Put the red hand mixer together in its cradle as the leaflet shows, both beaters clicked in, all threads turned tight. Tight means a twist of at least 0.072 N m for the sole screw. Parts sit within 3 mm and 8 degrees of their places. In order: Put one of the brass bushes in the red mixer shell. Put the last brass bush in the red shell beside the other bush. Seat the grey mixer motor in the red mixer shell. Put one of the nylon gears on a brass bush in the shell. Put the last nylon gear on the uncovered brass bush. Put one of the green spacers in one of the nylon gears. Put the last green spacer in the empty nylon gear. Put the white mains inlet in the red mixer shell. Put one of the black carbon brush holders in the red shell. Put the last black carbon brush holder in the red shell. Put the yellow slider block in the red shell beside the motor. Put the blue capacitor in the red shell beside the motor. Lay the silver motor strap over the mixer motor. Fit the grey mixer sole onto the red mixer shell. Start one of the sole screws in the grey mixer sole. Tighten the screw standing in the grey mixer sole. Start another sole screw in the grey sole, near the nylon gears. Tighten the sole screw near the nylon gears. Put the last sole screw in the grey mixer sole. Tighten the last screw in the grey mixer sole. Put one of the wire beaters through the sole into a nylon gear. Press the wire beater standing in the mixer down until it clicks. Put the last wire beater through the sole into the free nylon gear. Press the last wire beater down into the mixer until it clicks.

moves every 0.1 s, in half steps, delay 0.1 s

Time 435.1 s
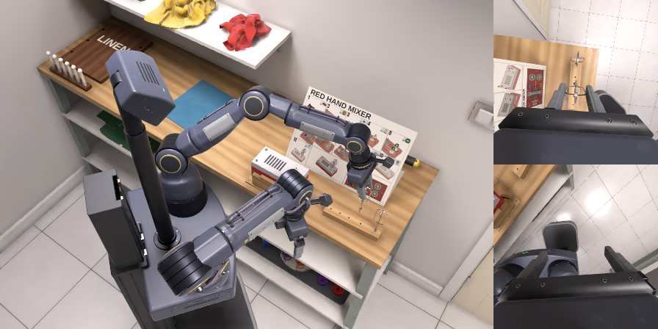C552 R522787413500600500530500405110e462731363 L585816474525595484444500417039e498752513

L420436563500502500500
L415448564500502502500
L413458568500504502500
L410466570
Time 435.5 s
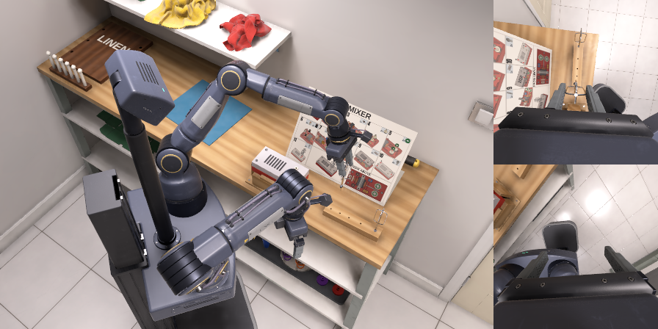C552 R522787413500600500530500405110e462731363 L568804489525595483443500418039e480739525

L408472571
L407478575500502500500
L410492571500504502500
L413506568
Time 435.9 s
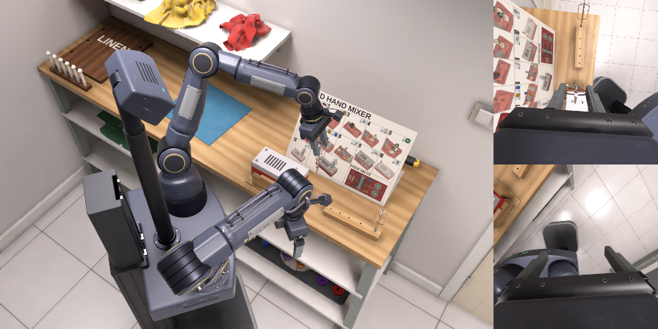C552 R522787413500600500530500405110e462731363 L548800504524595482441500419039e459731534

L430522553
L449536539
L473538521
L490532508
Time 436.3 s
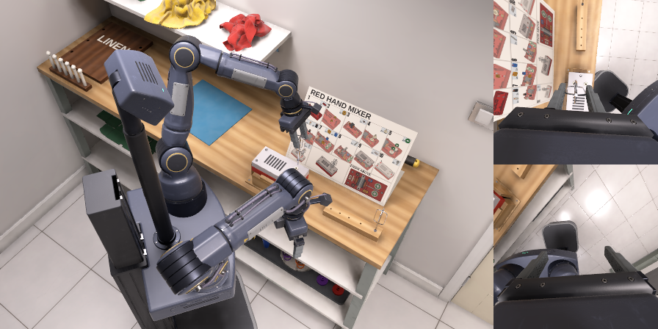C552 R522787413500600500530500405110e462731364 L537807513524595482441499419039e449729536

L498516502
L498504500
hold
hold
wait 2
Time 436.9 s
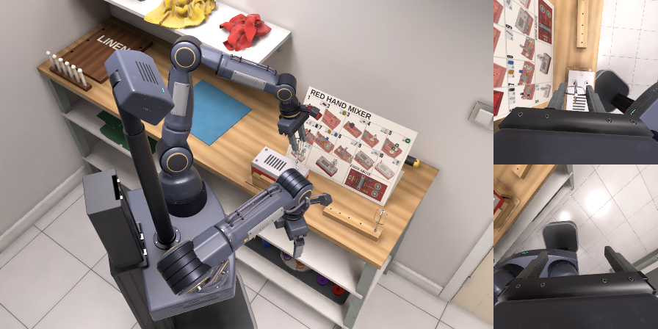C552 R522787413500600500530500405110e462731363 L537809513523596482441499419039e449729536

L498498498
hold
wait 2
L496500499502502498500
L496504497502504498500
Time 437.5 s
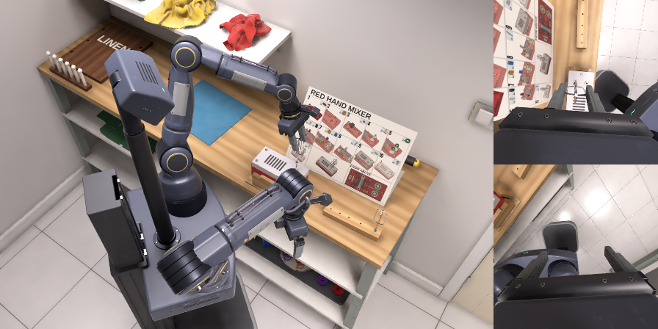C552 R522787413500600500530500405110e462731364 L537809513524596483441500420039e450729536

L497504495502504500500
L498504498
L498504500
L498504502
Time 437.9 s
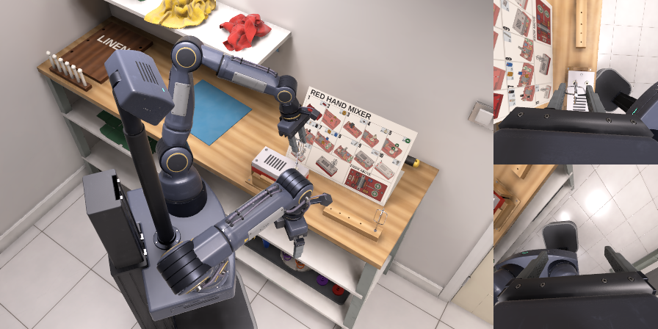C552 R522787413500600500530500405110e462731364 L537810513523596483439501421039e450729536

L496506501
L496508499
L498510500
L498510500
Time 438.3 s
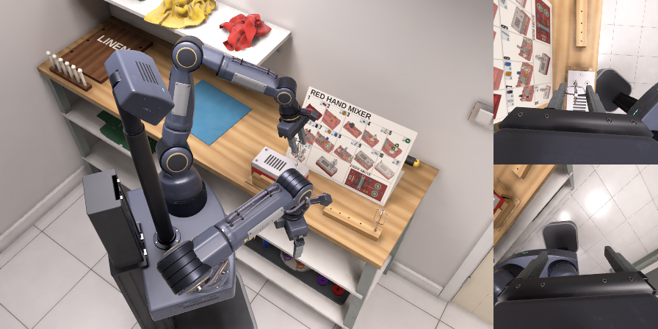C552 R522787413500600500530500405110e462731364 L537812513523596483439501421039e451730536

L498508500
L498510500
L498498500
hold
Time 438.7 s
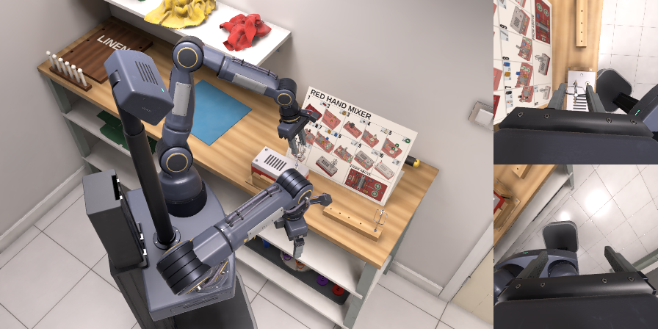C552 R522787413500600500530500405110e462731364 L537813513523596483439501421039e451730536

hold
hold
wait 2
L496500501500500498510
L498498502500500498507
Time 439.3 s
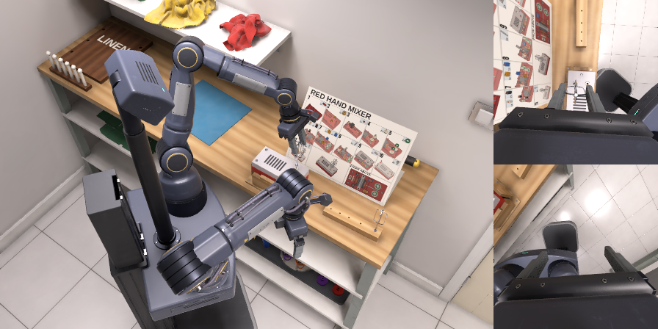C552 R522787413500600500530500405110e462731363 L537813513523596483439501421039e451730536

L498488500
L498476500
L498464500
L496460499
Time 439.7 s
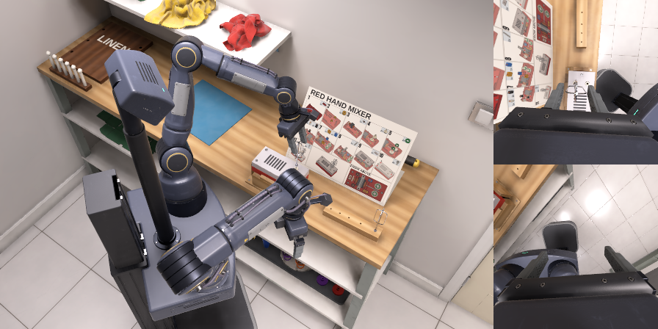C552 R522787413500600500530500405110e462731363 L537809513524596483439501421046e449729536

L498464500
L498474500
L498486500
hold
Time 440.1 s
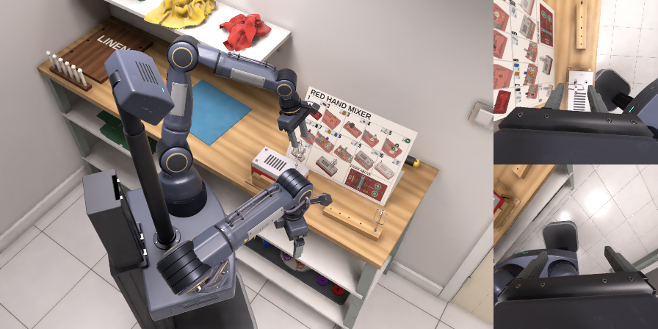C552 R522787413500600500530500405110e462731364 L537803513524596483439501421046e448728535

hold
L498498500500500500460
L498498500500500500460
L498498500500500500460
hold
L496500499500500500465
